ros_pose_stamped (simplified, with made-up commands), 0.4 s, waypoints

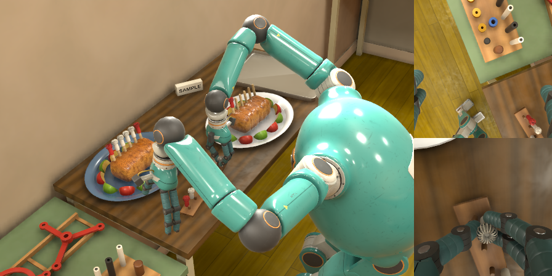R 423 -1 890, 0 -1 -100, -94 33 0, 3, tips 0 -10 146, 12 9 146, -12 11 147. L 438 450 1090, 18 11 -98, 75 -66 7, 126, tips 0 75 145, 12 -74 147, -12 -74 147. Base. Camera -31 1316 2048, 28 -74 -61, -95 -31 -6
right_pose: {position: {x: 0.4229, y: -0.0010, z: 0.8900}, orientation: {x: 0.577, y: -0.816, z: 0.003, w: 0.004}}
right_gripper: {position: 0.0030}
right_thumb: {thumb_x: 0.0000, thumb_y: -0.0103, thumb_z: 0.1458}
right_index: {index_x: 0.0115, index_y: 0.0086, index_z: 0.1463}
right_middle: {middle_x: -0.0115, middle_y: 0.0110, middle_z: 0.1469}
left_pose: {position: {x: 0.4380, y: 0.4496, z: 1.0904}, orientation: {x: -0.903, y: -0.415, z: -0.107, w: 0.012}}
left_gripper: {position: 0.1261}
left_thumb: {thumb_x: 0.0000, thumb_y: 0.0751, thumb_z: 0.1454}
left_index: {index_x: 0.0115, index_y: -0.0740, index_z: 0.1466}
left_middle: {middle_x: -0.0115, middle_y: -0.0740, middle_z: 0.1466}
base: {forward: 0.0000, left: 0.0000, turn_left: 0.000}

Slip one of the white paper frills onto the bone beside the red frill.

right_pose: {position: {x: 0.4235, y: -0.0113, z: 0.9398}, orientation: {x: 0.577, y: -0.816, z: 0.003, w: 0.004}}
right_gripper: {position: 0.0000}
right_thumb: {thumb_x: 0.0000, thumb_y: -0.0072, thumb_z: 0.1446}
right_index: {index_x: 0.0115, index_y: 0.0058, index_z: 0.1452}
right_middle: {middle_x: -0.0115, middle_y: 0.0061, middle_z: 0.1451}
